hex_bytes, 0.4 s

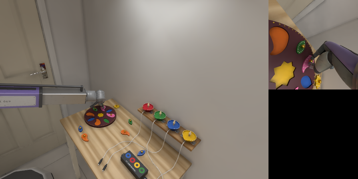R -205 792 980, 32 92 21, -57 1 82, 0, tips 15 34 122, 16 58 121, 7 33 73, -8 30 66, -17 31 59. Base. Camera 825, 4 53 85, 100 -8 0

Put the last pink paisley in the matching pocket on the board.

7DD7F67C5800800800EC580576D8057F18888118008068387FA7FF81E7F4803814800800800
